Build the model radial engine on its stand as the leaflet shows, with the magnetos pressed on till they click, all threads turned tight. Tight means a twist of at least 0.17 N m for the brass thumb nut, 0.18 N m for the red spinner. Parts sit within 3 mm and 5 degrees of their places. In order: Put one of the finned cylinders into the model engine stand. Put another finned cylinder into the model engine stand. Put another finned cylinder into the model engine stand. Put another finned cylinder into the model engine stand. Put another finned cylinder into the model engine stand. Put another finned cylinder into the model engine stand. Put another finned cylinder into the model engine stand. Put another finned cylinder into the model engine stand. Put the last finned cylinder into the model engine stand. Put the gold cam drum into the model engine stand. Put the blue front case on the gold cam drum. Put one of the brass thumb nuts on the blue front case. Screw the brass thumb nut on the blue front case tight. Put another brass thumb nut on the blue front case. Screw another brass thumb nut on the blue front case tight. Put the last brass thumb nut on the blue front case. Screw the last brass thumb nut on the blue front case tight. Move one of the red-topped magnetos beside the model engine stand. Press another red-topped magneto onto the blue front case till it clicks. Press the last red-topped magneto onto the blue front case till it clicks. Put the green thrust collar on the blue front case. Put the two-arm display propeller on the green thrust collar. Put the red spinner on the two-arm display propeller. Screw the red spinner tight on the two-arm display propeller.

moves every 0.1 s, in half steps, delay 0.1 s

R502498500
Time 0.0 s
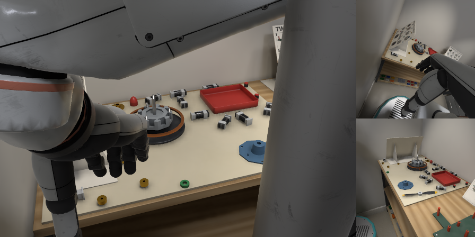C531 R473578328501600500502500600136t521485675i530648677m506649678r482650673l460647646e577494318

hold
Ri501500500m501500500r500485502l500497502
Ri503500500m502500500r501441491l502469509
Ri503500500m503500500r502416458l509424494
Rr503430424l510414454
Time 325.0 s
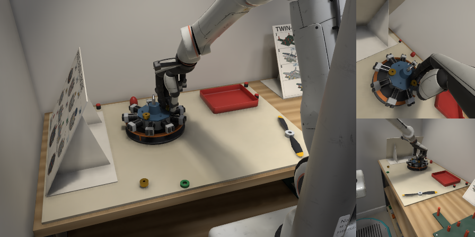C531 R491629491500600499451501587017t522547677i534584678m509586678r486558593l470555584e552509387

Rr500500496l501501496
R502498498500510500500m499483492r500500496l501501497
R502498496500522500500r500500496l501501497
R502498496500526500500r500501496l500501497
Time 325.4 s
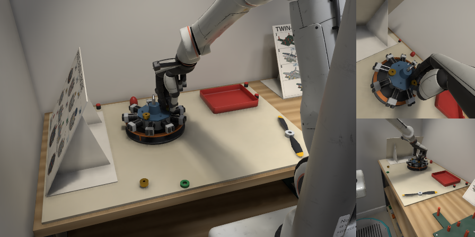C531 R490629490500600499453501589013t521549676i535582678m509585678r486558588l470557579e552509387

R502498496500526498500t506530488r500501496l500501497
R502498498500530498500
R502498498500536500500i495484494r499501496l500501497
R502498498500540500500
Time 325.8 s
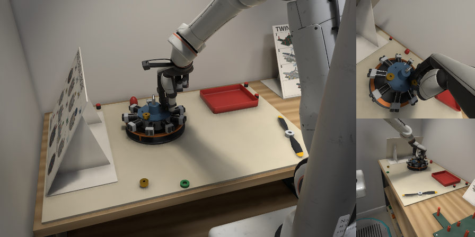C531 R491629490500600499473501596012t519550675i535582678m509585678r486558583l470558575e550509386

R502498498500546498500
R502498498500552498500t507529489i496483493r500502498l500501499
R502498498500556498500
R502498498498556498500
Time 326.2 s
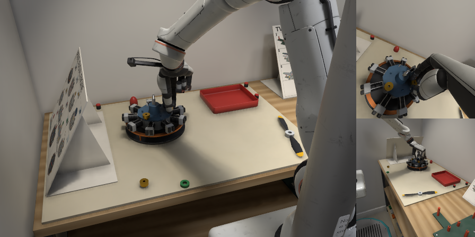C531 R490629491500600499507501600012t520550676i534583678m509584678r486559580l469559573e545510386

R502498498498554498500
R502498498500554498500
R502498498500552498500
R502498498498548498500
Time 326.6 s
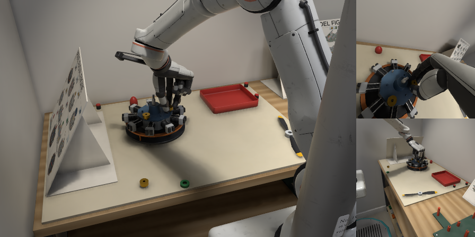C531 R490629491500600500549500587012t521550676i534583678m509584678r486561579l469560572e538515390

R502498498498528500500
hold
hold
Rt507530489i496482493m499484493
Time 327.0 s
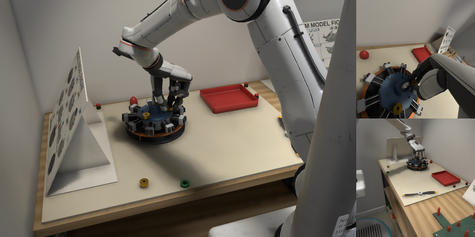C531 R490629491500600500567500574012t521550676i534583678m509584678r486561579l469560572e534519393

Rt505520494i498488496m500490496
Rt501505499i499497499m500497499
R502498496t500499500i500501500m500501500
Ri499502500m500501500
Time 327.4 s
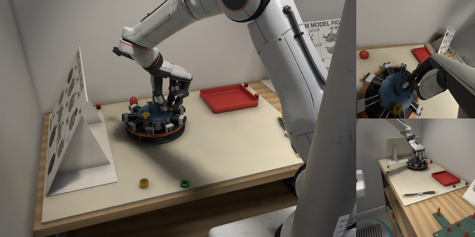C531 R490629491501600499567500574014t521549676i534583678m508585678r486561579l469560572e534519393

Rt500498499m500502499
Rt500498499i499501499m500502499
Rt500493500i500507499m500507499r500499502l500499502
Ri500508499m501507500r500495505l501497507
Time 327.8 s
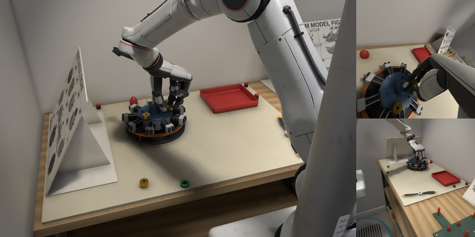C531 R490629490501600499567500575020t521546675i534587678m508588677r486561579l469560572e534519393

Ri500507500r500497508l500498505
Rt501498501i500502501m500501501r500499505l501498507
R502498500500496500500i500499501r500500503l501499506
R504498500500484500500i500498500m500499500r500500503
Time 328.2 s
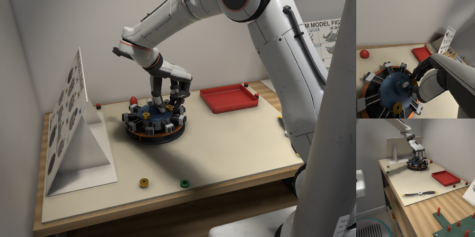C531 R490629490501600499566500575033t521540676i534594678m509594678r486557587l469557580e534519393

R504496498500470500500
R504496498500458500500r500500503l501499502
R504498498500450500500r500500503
R504498500502446502500r500500503
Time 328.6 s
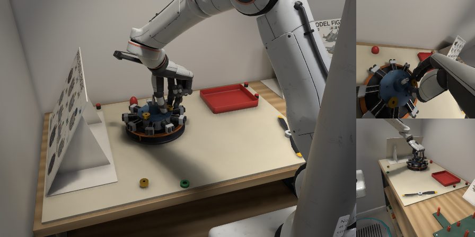C531 R490629490501600499545501589031t521540677i534592678m509593678r486557590l470555584e537516391

R504496500502444502500r500500503
R504496498500442502500
R504496498500444502500
R504498498500446502500
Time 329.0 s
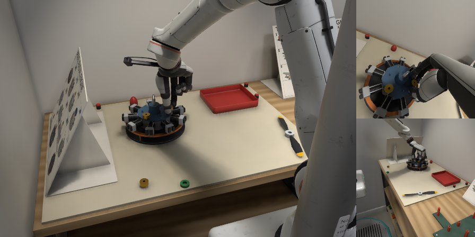C531 R491630490501600499504501600031t521540677i534592678m509593678r486557594l470555585e545511387

R504496498500452502500
R504496500502460502500
R502496500502468502500
R504498498500472502500
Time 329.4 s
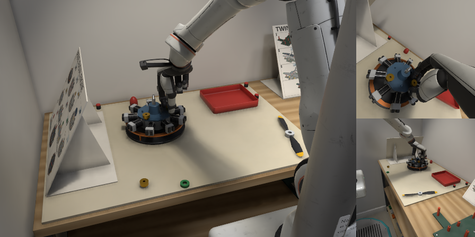C531 R491629490502600499470501595031t521540677i534592678m509593678r486557594l470555585e550509386

R504498498500478502500
R504498500500482502500
R502498500500486502500
R500498498500490502500
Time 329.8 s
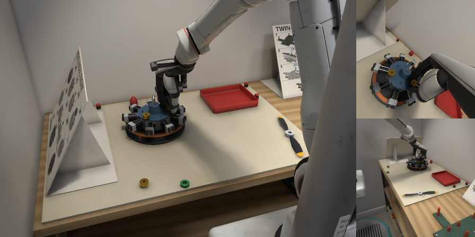C531 R491629491501600499454501589031t521540677i534592678m509593678r486557594l470555585e551509386

R502498498500492500500
hold
hold
hold
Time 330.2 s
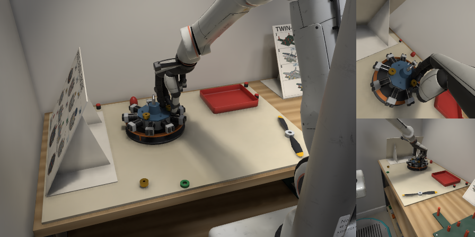C531 R491629491501600500450501587031t521540677i534592678m509593678r486557594l470555585e552509387

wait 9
Rt500505500i500495500m500495500
hold
Rt500505500i500495500m500495500
Rt500505500i500495500m500495500
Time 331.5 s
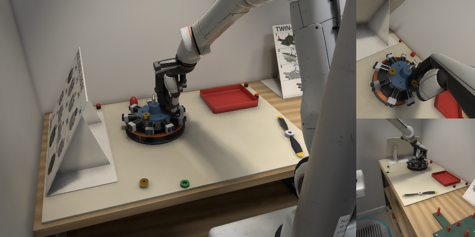C531 R491629490501600499450501587023t522544677i534588678m509589678r486557594l470555585e552509387

Rt500504500i500495500m500495500
Rt500504500i500499500m500495500
Rt500504499i499497499m500498499
Rt501517495i498491497m499493497r499501497l500501497
Rt502524492i498487496m499490495r500500496l501500496
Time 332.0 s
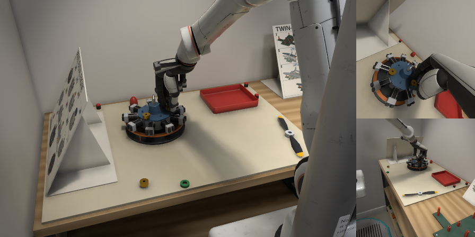C531 R491629491501600499450501587017t522547677i534586679m509585678r486557594l470555585e552509387

Rr500500496l501501496
R502498498500504502500t502523492i498487496m500489495r500500496l501501496
R502498498500516500500r500500496l501501496
R500498498500524500500r500501496
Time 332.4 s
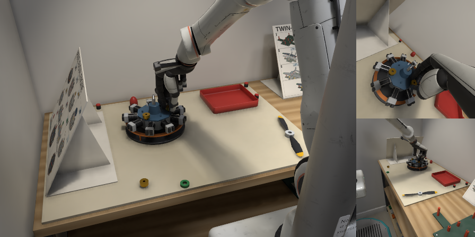C531 R491629490500600499451501587013t521550676i534584678m509584677r486557589l470556580e552509387

R500498498500526500500t503524491i497487495m499488495r500501496l500501497
R500498496500526500500t504528489i496485495m499486494r499501496l500501497
R500498498500532500500t504531488i496483494m499485493r499501496l500501497
R500498498500538498500t504531488l500501497
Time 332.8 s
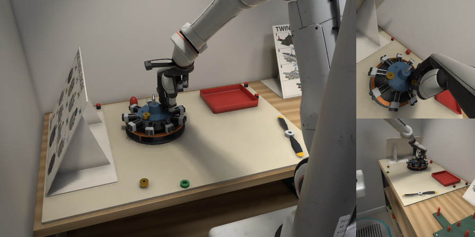C531 R491629490500600499469501595012t521550676i534584678m509584677r486558584l470558576e550509386

R500498498500542498500r500502498
R500498498500548498500r500502498l500501498
R500498498500554498500
R500498498500554498500r499502499
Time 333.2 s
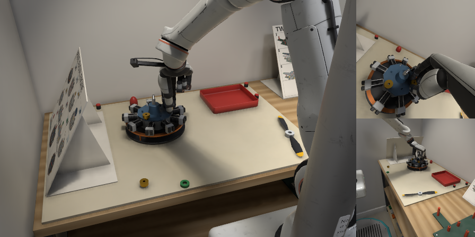C531 R491629490500600499501501600012t522550676i534584678m509583677r486559581l469559573e546510386

R500498498500554500500
R500498498500554500500
R500498498500554498500
R500498498498554498500
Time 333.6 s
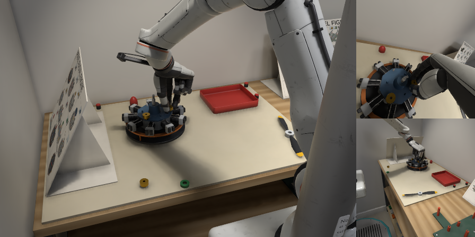C531 R490629491500600500541501591012t522550676i534584678m509583677r485561580l469559572e540514389

R500498498498544498500
R500498498498522498500
hold
hold
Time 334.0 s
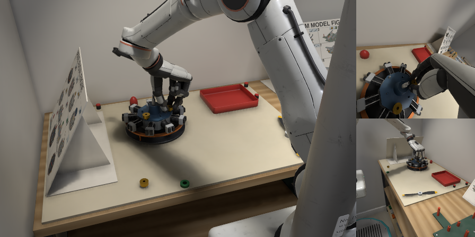C531 R490629491501600499567500574012t522550676i534584678m509583677r485561580l469559572e533519393

hold
Rt502525491i497486495m500488495
Rt501510497i499495498m500495498
R502498498500500502500t500499500i500501500m500501500
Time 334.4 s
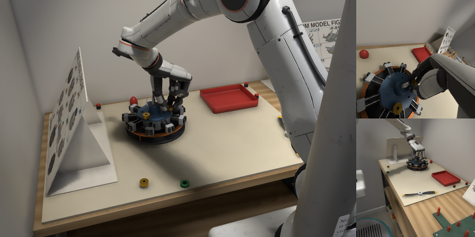C531 R490629491501600499567500574012t522550676i534584678m509583677r485561580l469559572e533519394

Rt500499500i500501500
R502498498t500498500i500501500m500501500
Rt500498500i500502500m500502500
Rt500495500i499505500m500505500r500499501l500499501
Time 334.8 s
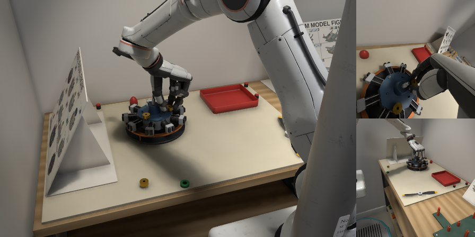C531 R490629490501600499567500574017t522548676i535586679m509586678r485561580l469559572e534519393

Rt500493500i499508499m500508500r500499502l501498505
Rt499494500m500507500r500497509l500498504
Ri500502500m500503500r500498506l501498508
R502498498500498500500l501499505
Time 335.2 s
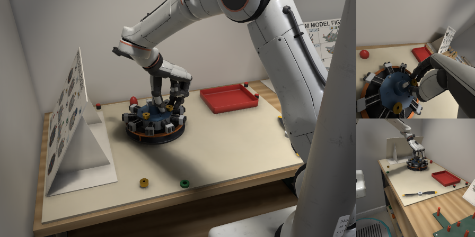C531 R490629490501600499567500574031t522541676i534594678m509593678r486559583l469557576e533519393

R504498498500488500500i500498500m500499500r500500503l501500504
R504498500500474500500l501500502
R504496500500460500500r500500503l500500502
R504496498500452500500r500500503l500500502
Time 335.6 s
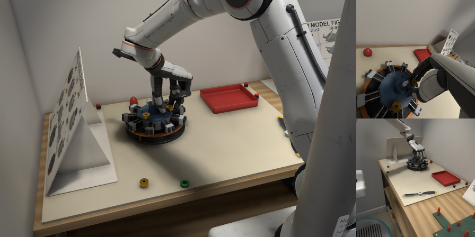C531 R490629491501600499559500581031t521540676i534593678m509593678r486558589l469556581e535517392

R504496498502448502500r500500503l500500502
R504498498502444502500r500500503
R504498498500444502500l501499501
R504496500500444502500
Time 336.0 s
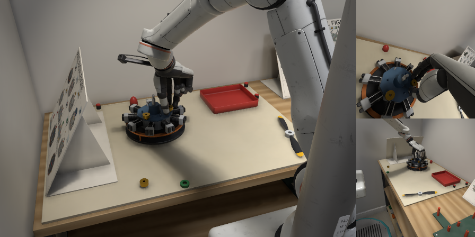C531 R490630490501600499524501597031t521540676i534592678m509593678r486558593l469556584e542512388

R504496498500444502500
R504496498502448502500
R504496500502458502500
R504496500500466502500
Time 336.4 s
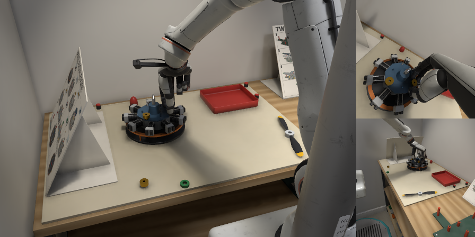C531 R491630490502600499482502598031t521540676i534592678m509593678r486557594l470555585e548509386

R504498498500472502500
R504498500500476502500
R502498500500480502500
R502498500500484502500
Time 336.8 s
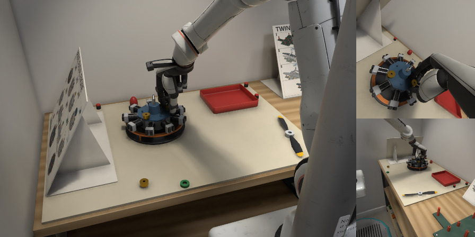C531 R491629490501600499460501591031t521540676i534592678m509593678r486558594l470555585e551509386

R502498498500488502500
R502498498500492502500
R502498498
R502498498500498500500
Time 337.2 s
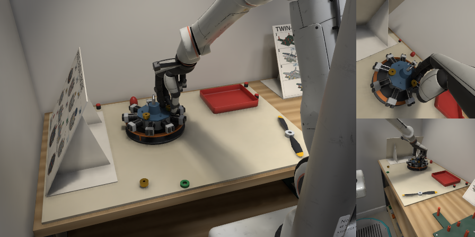C531 R491629491501600499451501587031t521540676i534592678m509593678r486558594l470555585e552509387

hold
hold
Rt500502500i500498500m500498500
Rt500504500i500496500m500495500
Rt500504500i500496500
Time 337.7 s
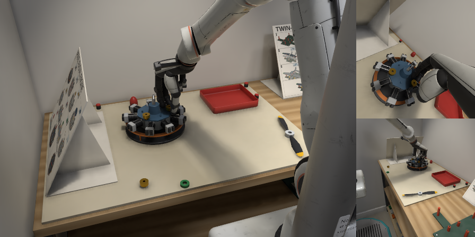C531 R491629491501600499450501587031t521540676i534592678m509593678r486558594l470555585e552509387

Rt500504500i500495500m500495500
Rt500504500i500495500m500495500
Ri500495500m500495500
Rt500504500i500498500m501500500
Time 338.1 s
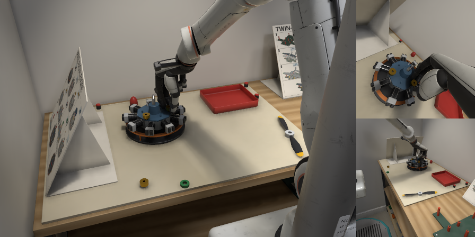C531 R491629491501600499450501587020t521546676i534586678m509586678r486558594l470555585e552509387

Rt501509498i499496499m500496498r500500499l500500499
Rt502521493i498490496m499490495r500500496l501501496
Rt503532488i497484494m499484493
R502498498500502500500r500500496l501501496
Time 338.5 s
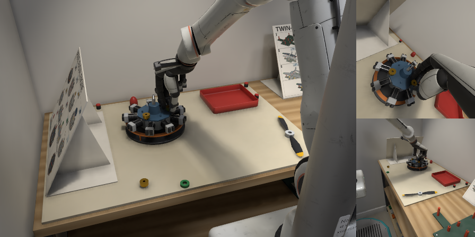C531 R491629490501600499450501587016t522548676i534585678m509585678r486557592l470556583e552509387

R502496498500510500500t503531488i497484494m499484493r500500496l501501496
R502498496500520500500m499484493r500501496
R502498496500526500500r500501496l500501497
R502498498500528500500r500501496l500501497
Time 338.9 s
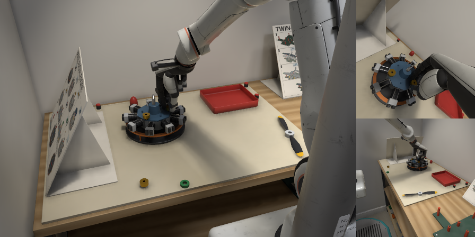C531 R491630490501600499457501590014t521549676i534584678m508585677r486558587l470557578e551509386

R500498498500530500500
R502498498500534500500r500501496l500501497
R502498498500540498500
R502498498500546498500
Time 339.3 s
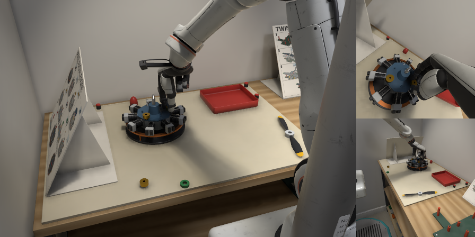C531 R491630490500600499479501598013t519550676i534583677m508585678r486559582l470558575e549509385

R500496498500552500500t506529489r499502498l500501499
R500496498500554500500
R500496498500554498500
R502496498500554498500
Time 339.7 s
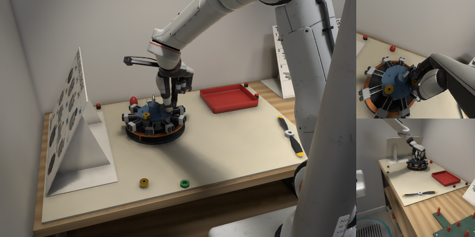C531 R490630490500600499517501598012t519550676i534583677m508584678r486560580l469560573e544511387

R502496498498554498500
R502496498498554500500t507529489
R502496498500550500500
R502496498500530498500
